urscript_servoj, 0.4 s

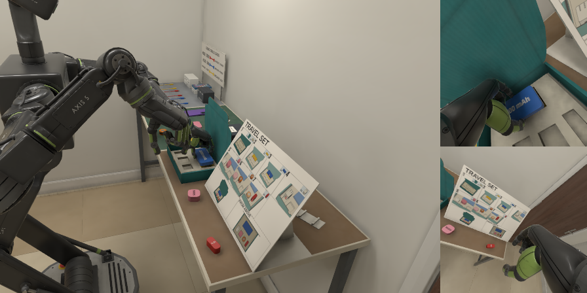R joints 106 100 -68 124 86 -94 36, 330 -448 331, -1 -1 -100, 97 -26 -1, 30, tips 15 16 124, 15 78 125, 6 44 75, -10 40 66, -21 39 60. L joints 84 12 -107 83 42 -64 88, 570 -12 43, 7 0 -100, -100 3 -7, 34, tips 15 -14 124, 15 -81 125, 6 -45 63, -10 -43 56, -22 -42 51. Torso joints 459. Base. Camera 181 -1074 680, 36 81 -47, 93 -37 6
servoj([1.8517, 1.7446, -1.1862, 2.1593, 1.4957, -1.6449, 0.6287]) # right
rq_move(176) # right
set_thumb([0.015, 0.016, 0.124]) # right
set_index([0.015, 0.078, 0.125]) # right
set_middle([0.006, 0.044, 0.075]) # right
set_ring([-0.010, 0.040, 0.066]) # right
set_little([-0.021, 0.039, 0.060]) # right
servoj([1.4602, 0.2095, -1.8651, 1.4558, 0.7332, -1.1152, 1.5424]) # left
rq_move(164) # left
set_thumb([0.015, -0.014, 0.124]) # left
set_index([0.015, -0.081, 0.125]) # left
set_middle([0.006, -0.045, 0.063]) # left
set_ring([-0.010, -0.043, 0.056]) # left
set_little([-0.022, -0.042, 0.051]) # left
set_torso([0.459])
set_base([0.000, 0.000, 0.0000])

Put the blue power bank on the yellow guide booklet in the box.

rq_move(177) # right
set_thumb([0.015, 0.016, 0.125]) # right
servoj([1.4401, 0.2006, -1.8666, 1.4306, 0.7117, -1.1044, 1.5530]) # left
rq_move(204) # left
set_thumb([0.016, -0.032, 0.121]) # left
set_index([0.017, -0.063, 0.122]) # left
set_ring([-0.011, -0.043, 0.056]) # left
set_little([-0.021, -0.041, 0.051]) # left
set_base([0.000, 0.000, 0.0001])
